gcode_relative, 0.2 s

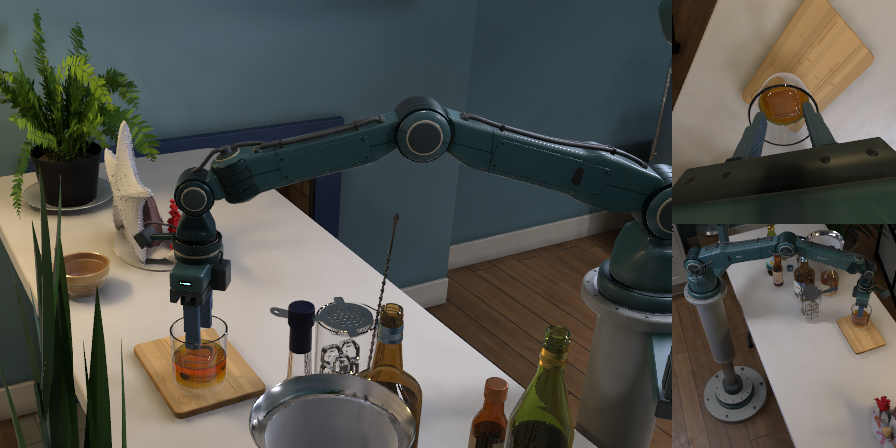R 621 207 103, 0 0 -100, 12 -99 0, 47. Camera 173 1200 776, 22 -88 -42, -96 -26 5

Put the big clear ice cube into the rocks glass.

G91 G1 X-0.2 Y0.3 Z27.4
